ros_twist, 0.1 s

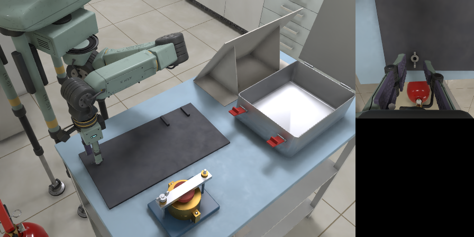R 487 -253 65, 0 0 -100, 91 -41 0, 33. Base. Camera 1025 -643 862, -36 59 -72, 85 53 1

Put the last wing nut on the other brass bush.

twist: {linear: {x: 0.000, y: 0.001, z: -0.103}, angular: {x: 0.04, y: 0.02, z: 0.00}}
gripper: {position: 0.033}
cmd_vel: {linear: {x: 0.000, y: 0.000}, angular: {z: 0.00}}
